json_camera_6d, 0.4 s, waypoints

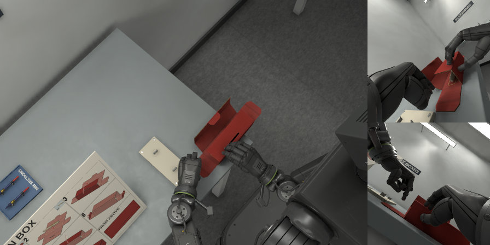R 131 97 1472, -77 -31 55, -33 -55 -77, 18, tips 12 24 105, 18 54 105, 3 55 105, -10 55 102, -23 57 91. L 44 113 1468, 18 -32 93, -10 93 34, 0, tips 17 -37 67, 15 -40 104, 5 -37 62, -9 -34 56, -19 -33 50. Base. Camera 1467, -1 -32 -95
{"right": {"position": [0.131, 0.097, 1.472], "rotation": [-0.544, 0.776, -0.320, -0.328, -0.547, -0.770], "gripper": 0.018, "thumb": [0.012, 0.024, 0.105], "index": [0.018, 0.054, 0.105], "middle": [0.003, 0.055, 0.105], "ring": [-0.010, 0.055, 0.102], "little": [-0.023, 0.057, 0.091]}, "left": {"position": [0.044, 0.113, 1.468], "rotation": [0.979, 0.155, -0.135, -0.101, 0.935, 0.340], "gripper": 0.000, "thumb": [0.017, -0.037, 0.067], "index": [0.015, -0.040, 0.104], "middle": [0.005, -0.037, 0.062], "ring": [-0.009, -0.034, 0.056], "little": [-0.019, -0.033, 0.050]}, "base": [0.000, 0.000, 0.000]}

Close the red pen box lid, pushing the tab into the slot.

{"right": {"position": [0.130, 0.097, 1.474], "rotation": [-0.543, 0.776, -0.321, -0.329, -0.548, -0.769], "gripper": 0.015, "thumb": [0.013, 0.024, 0.105], "index": [0.017, 0.055, 0.105], "middle": [0.004, 0.049, 0.103], "ring": [-0.010, 0.055, 0.102], "little": [-0.023, 0.056, 0.091]}, "left": {"position": [0.012, 0.045, 1.459], "rotation": [0.972, 0.209, -0.104, -0.192, 0.969, 0.153], "gripper": 0.000, "thumb": [0.017, -0.037, 0.067], "index": [0.015, -0.040, 0.105], "middle": [0.005, -0.037, 0.062], "ring": [-0.009, -0.034, 0.056], "little": [-0.019, -0.033, 0.050]}, "base": [0.000, 0.000, 0.000]}
